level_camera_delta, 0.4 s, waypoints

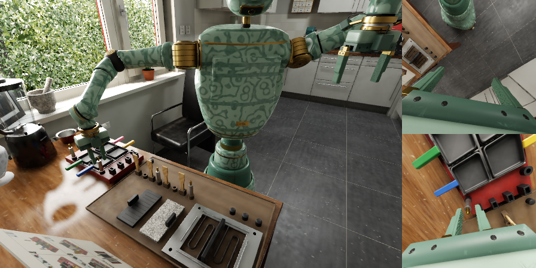R -421 488 660, 0 100 0, 70 0 71, 29. L 444 141 573, 0 100 0, 99 0 11, 110. Base. Camera 595, 0 49 87, 100 0 0

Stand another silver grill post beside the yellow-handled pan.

R538454489500501500503 L500500500 B500500500
